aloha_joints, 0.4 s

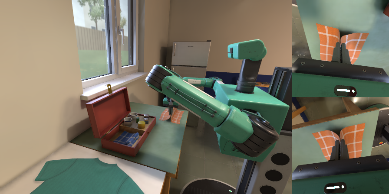R joints 118 90 -112 122 -78 88 -55, 421 -433 67, 1 20 -98, -100 5 0, 2. L joints 115 -6 -108 96 -66 56 2, 427 -207 66, -1 -21 -98, 100 -3 0, 2. Torso joints 459. Base. Camera 290 775 516, 31 -90 -31, -94 -33 2
[2.014, -0.112, -1.890, 1.682, -1.149, 0.971, 0.035, 0.02, 2.053, 1.564, -1.954, 2.121, -1.356, 1.540, -0.956, 0.02, 0.459, 0.000, 0.000, 0.000]

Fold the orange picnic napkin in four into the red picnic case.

[2.171, -0.128, -1.769, 1.835, -1.071, 0.980, 0.231, 0.01, 2.263, 1.757, -1.877, 2.286, -1.235, 1.821, -0.908, 0.05, 0.459, 0.000, 0.000, 0.000]
